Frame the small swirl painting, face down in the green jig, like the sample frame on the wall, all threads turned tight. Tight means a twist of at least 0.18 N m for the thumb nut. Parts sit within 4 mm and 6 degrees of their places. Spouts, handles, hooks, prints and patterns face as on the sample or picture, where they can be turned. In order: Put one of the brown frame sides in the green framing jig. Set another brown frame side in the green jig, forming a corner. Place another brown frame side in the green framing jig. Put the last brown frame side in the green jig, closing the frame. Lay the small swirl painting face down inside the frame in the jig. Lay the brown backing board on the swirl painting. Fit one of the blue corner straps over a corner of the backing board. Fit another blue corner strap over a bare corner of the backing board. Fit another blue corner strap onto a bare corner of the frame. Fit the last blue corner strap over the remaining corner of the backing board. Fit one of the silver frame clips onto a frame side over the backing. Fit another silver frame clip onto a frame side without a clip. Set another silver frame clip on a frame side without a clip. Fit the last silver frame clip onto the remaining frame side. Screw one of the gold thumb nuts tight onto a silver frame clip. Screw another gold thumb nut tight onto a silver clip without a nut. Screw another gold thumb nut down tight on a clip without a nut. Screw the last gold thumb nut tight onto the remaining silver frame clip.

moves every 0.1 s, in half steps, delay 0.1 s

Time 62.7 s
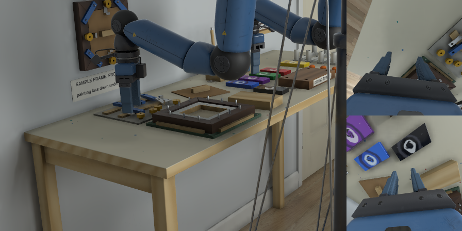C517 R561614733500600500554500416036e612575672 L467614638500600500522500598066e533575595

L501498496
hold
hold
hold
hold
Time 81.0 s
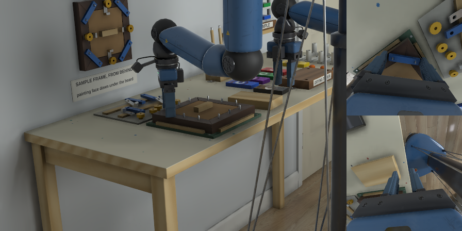C517 R581614682500600500577500436032e653569650 L492623657499600500491500600088e540576593

hold
L500494500
L500486500
L498476499500500500504
L498466499
L479468521500484500500
L444484560500454500500
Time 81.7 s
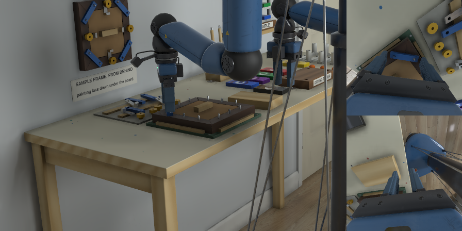C517 R581614682500600500577500436032e653569650 L492618657499600500491500600091e539576594

L417496584500436500500
L410500589501434498500
L421502580501440498500
L436502566500450500500
L454500547500464500500
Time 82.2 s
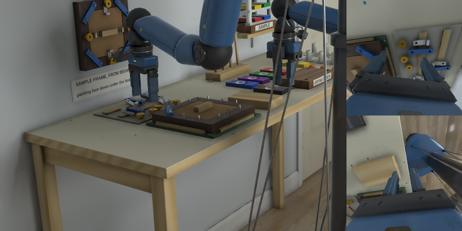C517 R581614682500600500577500436032e653569650 L472617677500600500442500581092e522571615

L475498526502478501500
L490500512502490501500
hold
hold
hold
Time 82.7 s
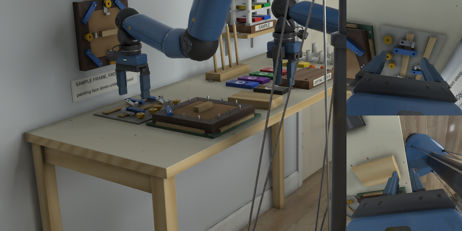C517 R581614682500600500577500436032e653569650 L465617684500600500427500569092e516568623

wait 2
L500504500
L499514502
L497530500
L496540502
L497542503
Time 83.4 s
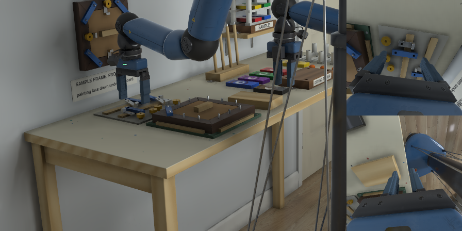C517 R581614682500600500577500436032e653569650 L465622684500600500427500569092e516568623

L499536502
L500522500
L500510500
L500504500
hold
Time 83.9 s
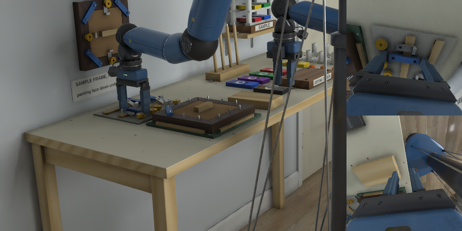C517 R581614682500600500577500436032e653569650 L465629684500600500427500569092e516568623

hold
L500500500500500500460
L500500500500500500460
L500500500500500500460
hold
L500498500500500500460
L500498500500500500460
L500500500500500500490
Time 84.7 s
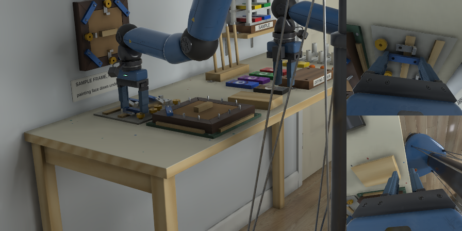C517 R581614682500600500577500436032e653569650 L465629684500600500427500569078e515568623

L500500500500500500490
L500498500500500500490
hold
hold
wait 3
L500492500
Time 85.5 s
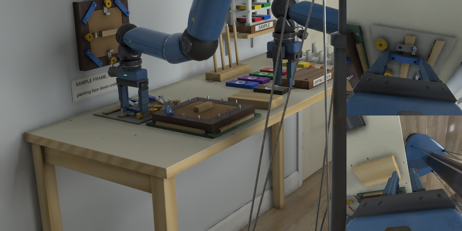C517 R581614682500600500577500436032e653569650 L465629685500600500427500569078e515568623

L501480498
L508464494500498500500
L519452484500492500500
L537458466500484500500
L556472448500476500500
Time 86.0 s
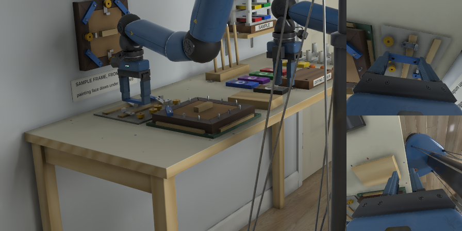C517 R581614682500600500577500436032e653569650 L467620682499600500424499565078e517569621

L574488432498468499500
L585498423498462499500
L589502418498462499500
L589502418498462499500
L589500418500460500500
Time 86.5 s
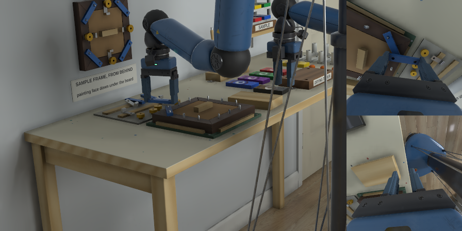C517 R581614682500600500577500436032e653569650 L489617662499600500408500538078e533575602

L589500418500460500500
L587502420500462497500
L585502423500462497500
L574500432500466500500
L560500446500474500500
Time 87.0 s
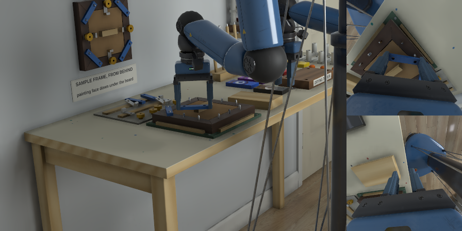C517 R581614682500600500577500436032e653569650 L513617641499600500400499502078e551573575

L537502466500484497500
L520502483500492497500
L508500494
hold
hold
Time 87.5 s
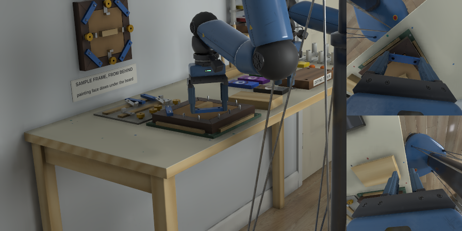C517 R581614682500600500577500436032e653569650 L520618634500600500400500491078e555569562

hold
hold
L500504500
L499510502499498502500
L498518499
L498522499
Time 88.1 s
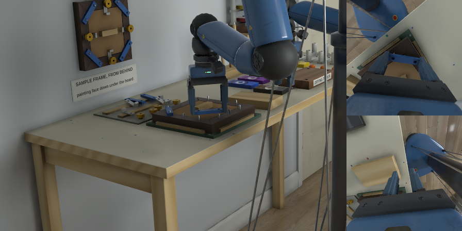C517 R581614682500600500577500436032e653569650 L520619634500600500400500491078e554569563

L500522500
L500522500
L498520499
L500514500
L500510500500500500500
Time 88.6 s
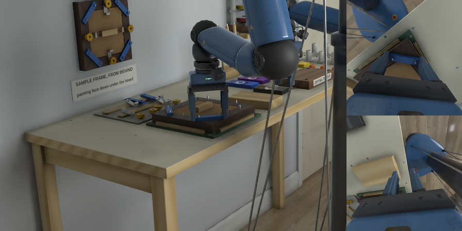C517 R581614681500600500577500436032e653569650 L520623634500600500400500490078e555569562

L500508500
L500504500
L500502500
hold
hold
L500502500500500500510
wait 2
